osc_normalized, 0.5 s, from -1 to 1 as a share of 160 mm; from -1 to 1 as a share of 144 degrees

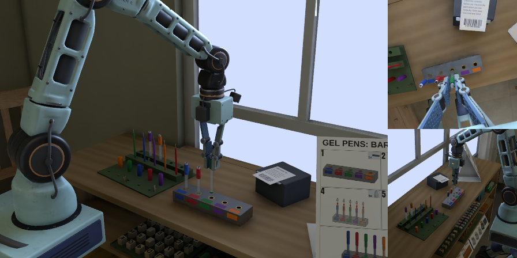R 432 -182 148, 0 0 -100, -7 -100 0, 12. Camera -509 -759 644, 78 52 -34, 56 -83 -1

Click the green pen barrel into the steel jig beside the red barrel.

[-0.005, 0.003, -0.068, 0.000, 0.000, 0.000, 1.00]
